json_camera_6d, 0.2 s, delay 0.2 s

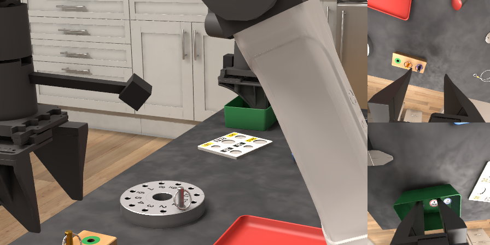R 170 -21 1253, 0 96 30, -39 27 -88, 31. L -126 80 602, 3 96 28, -35 27 -90, 75. Camera 1169, -3 -96 -29
{"right": {"position": [0.170, -0.021, 1.253], "rotation": [0.919, 0.120, -0.376, -0.395, 0.270, -0.878], "gripper": 0.031}, "left": {"position": [-0.126, 0.080, 0.602], "rotation": [0.935, 0.068, -0.348, -0.353, 0.271, -0.896], "gripper": 0.075}}

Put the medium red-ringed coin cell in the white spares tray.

{"right": {"position": [0.172, -0.015, 1.254], "rotation": [0.919, 0.117, -0.377, -0.395, 0.269, -0.878], "gripper": 0.031}, "left": {"position": [-0.126, 0.080, 0.602], "rotation": [0.935, 0.068, -0.348, -0.353, 0.271, -0.896], "gripper": 0.075}}
